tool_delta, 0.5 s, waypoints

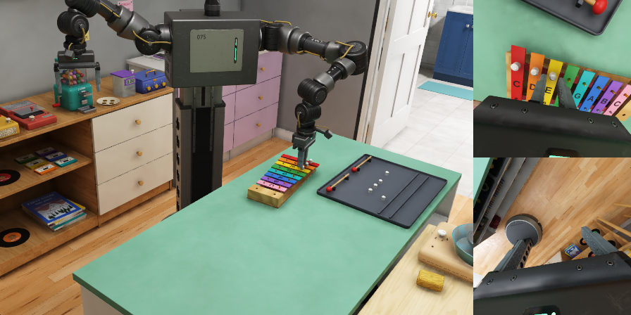R -492 542 1569, 0 100 0, -95 0 -30, 110. L 290 838 1687, 0 100 0, -49 0 -87, 23. Base. Camera 1688, 2 44 90, 100 -5 0

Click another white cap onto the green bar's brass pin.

R500500500 L569444463500500500505 B500500500
